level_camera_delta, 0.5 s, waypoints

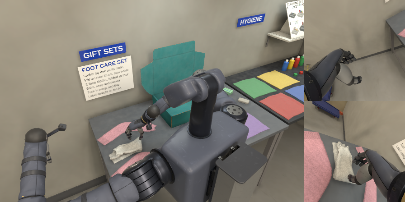R -132 925 922, -6 100 0, -100 -6 6, 44, tips 15 19 124, 21 76 125, 4 78 125, -12 78 122, -27 80 109. L -498 740 640, 0 100 0, 69 0 -72, 60, tips 15 -10 124, 21 -84 126, 4 -85 125, -13 -85 122, -28 -87 109. Base. Camera 1809, -2 58 81, 100 3 0

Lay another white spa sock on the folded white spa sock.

R516525508500492502502t500497500i500500500m500500500r500499500l500501500 L500500500500500500501t500500500i500500500m500500500r500500500l500500500 B500500500
